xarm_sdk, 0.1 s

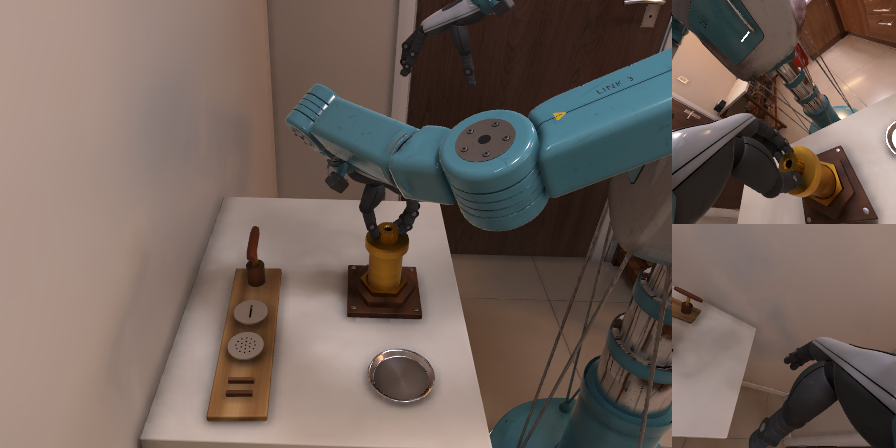R 468 -67 290, 0 0 -100, 100 0 0, 96, tips 15 -13 123, 21 106 124, 4 106 125. L 445 201 136, 0 -2 -100, 72 69 -1, 24, tips 15 -27 124, 23 -66 126, 6 -65 125. Base. Camera 208 888 657, 35 -74 -58, -90 -44 1
right.set_servo_cartesian([468.1, -67.0, 289.6, -180.0, 0.1, 90.0])
right.set_gripper_position(850)
right.move_thumb(14.9, -12.5, 122.8)
right.move_index(21.2, 105.6, 124.3)
right.move_middle(4.0, 106.3, 125.3)
left.set_servo_cartesian([445.1, 201.1, 136.1, -179.2, 0.5, 133.5])
left.set_gripper_position(209)
left.move_thumb(15.1, -27.0, 124.3)
left.move_index(23.4, -66.3, 125.6)
left.move_middle(5.7, -64.9, 124.8)
base.move(0.0, 0.0, 0.0)

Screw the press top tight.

right.set_servo_cartesian([467.7, -67.0, 289.7, -180.0, 0.0, 90.0])
right.move_thumb(15.0, -12.0, 123.1)
left.set_servo_cartesian([445.0, 201.4, 136.1, -179.7, 0.4, 123.5])
left.set_gripper_position(75)
left.move_thumb(16.4, -57.1, 112.4)
left.move_index(21.2, -49.4, 119.7)
left.move_middle(5.2, -52.7, 119.4)
base.move(-0.1, 0.2, 0.0)
